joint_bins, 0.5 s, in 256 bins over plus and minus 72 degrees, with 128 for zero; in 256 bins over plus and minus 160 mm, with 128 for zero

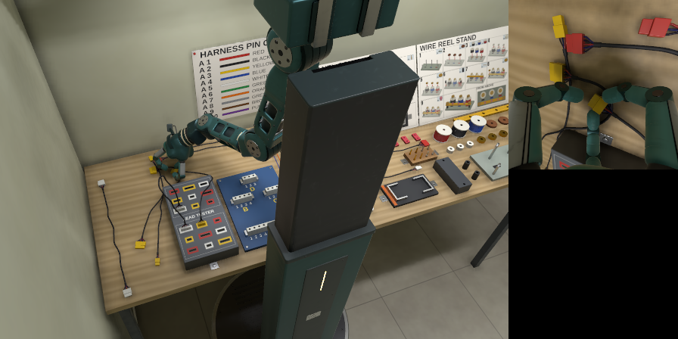R joints -22 8 65 62 -45 103, 416 252 786, 5 31 -95, -41 -86 -31, 30, tips 0 -24 137, 20 11 136, -20 12 137. Torso joints 794. Base. Camera -611 385 1924, 61 -26 -75, -37 -93 2

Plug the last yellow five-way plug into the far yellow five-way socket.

128 128 128 128 128 128 39 128 129 127 126 127 127 130 127 127 128 128 128 128
